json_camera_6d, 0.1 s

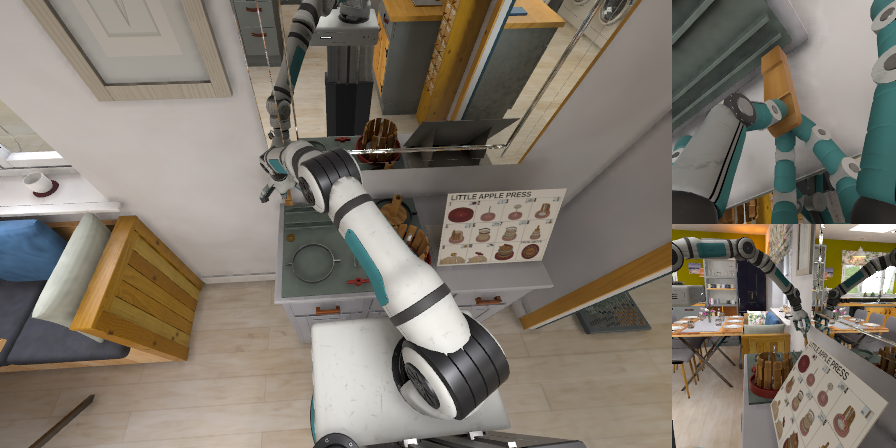R -199 -137 1117, -3 23 97, -7 -97 23, 6, tips 0 -10 146, 92 -30 144, 6 10 146, -6 10 145, -89 -29 145. Base. Camera 1017, 0 -55 -83
{"arm": {"position": [-0.199, -0.137, 1.117], "rotation": [-0.997, 0.059, -0.046, -0.068, -0.971, 0.231], "gripper": 0.006, "thumb": [0.000, -0.010, 0.146], "index": [0.092, -0.030, 0.144], "middle": [0.006, 0.010, 0.146], "ring": [-0.006, 0.010, 0.145], "little": [-0.089, -0.029, 0.145]}, "base": [0.000, 0.000, 0.000]}

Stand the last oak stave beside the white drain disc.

{"arm": {"position": [-0.188, -0.128, 1.078], "rotation": [-1.000, -0.025, -0.017, 0.019, -0.967, 0.255], "gripper": 0.011, "thumb": [0.000, 0.016, 0.126], "index": [0.089, -0.029, 0.145], "middle": [-0.007, -0.012, 0.128], "ring": [0.006, -0.010, 0.129], "little": [-0.090, -0.029, 0.145]}, "base": [0.000, 0.000, 0.000]}
